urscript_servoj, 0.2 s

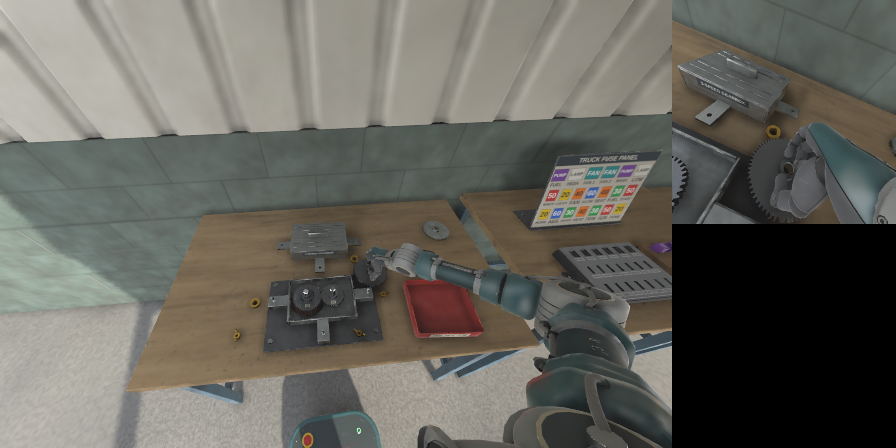R joints 44 53 -77 90 42 -31 63, 543 -191 862, -5 32 -95, 100 -5 -8, 14, tips 16 27 107, 17 68 108, 7 44 72, -10 40 64, -21 39 58. Torso joints 847. Base. Head -8 47. Camera 132 -16 1569, 68 -9 -73, -14 -99 0
servoj([0.7616, 0.9337, -1.3493, 1.5646, 0.7248, -0.5471, 1.1065])
rq_move(218)
set_thumb([0.016, 0.027, 0.107])
set_index([0.017, 0.068, 0.108])
set_middle([0.007, 0.044, 0.072])
set_ring([-0.010, 0.040, 0.064])
set_little([-0.021, 0.039, 0.058])
set_torso([0.847])
set_base([0.000, 0.000, 0.0000])
set_head([-0.1409, 0.8188])

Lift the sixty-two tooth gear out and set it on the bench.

servoj([0.7934, 0.9141, -1.3684, 1.5557, 0.7089, -0.6436, 1.0835])
rq_move(181)
set_thumb([0.015, 0.017, 0.108])
set_index([0.016, 0.077, 0.107])
set_middle([0.007, 0.044, 0.074])
set_ring([-0.010, 0.040, 0.066])
set_little([-0.021, 0.039, 0.059])
set_base([0.000, 0.000, 0.0003])
